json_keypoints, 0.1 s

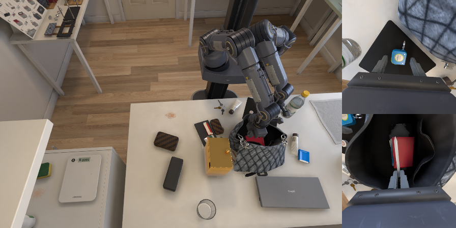R 552 -34 843, 0 0 -100, 100 6 0, 7. L 400 117 782, -1 1 -100, 19 -98 -1, 64. Base. Camera 962 -458 1746, -52 1 -85, 4 100 -1
{"right": {"points": [551.9, -33.7, 963.2, 538.9, -34.8, 843.2, 565.4, -33.3, 843.2]}, "left": {"points": [400.7, 116.7, 901.6, 407.8, 76.3, 781.3, 392.2, 158.6, 781.9]}, "base": [0.0, 0.0, 0.000]}

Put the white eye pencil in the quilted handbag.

{"right": {"points": [551.3, -33.6, 927.3, 539.6, -34.5, 807.3, 564.0, -33.1, 807.4]}, "left": {"points": [399.9, 116.9, 888.0, 407.5, 77.2, 768.0, 392.3, 156.5, 768.0]}, "base": [0.0, 0.1, 0.000]}
